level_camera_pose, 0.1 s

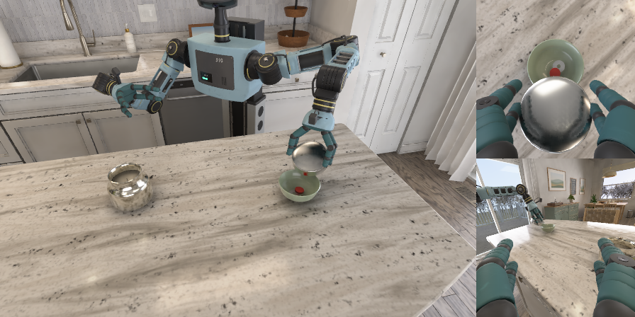R -336 411 883, 81 7 -58, -59 5 -81, 112, tips 19 -66 131, 19 66 131, -19 66 131, -19 -66 131. L 198 482 652, -22 91 -34, -85 0 53, 92, tips 19 54 131, 19 -54 131, -19 -57 131, -19 57 131. Camera 592, -1 60 80, 100 2 0
R416603471581507442441505419112t500500500i500500500m500500500r500500500 L550621413478591466415500553092t500500500i500500500m500500500r500500500

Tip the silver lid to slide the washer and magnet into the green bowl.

L549620413i500499500m500544498r500456498
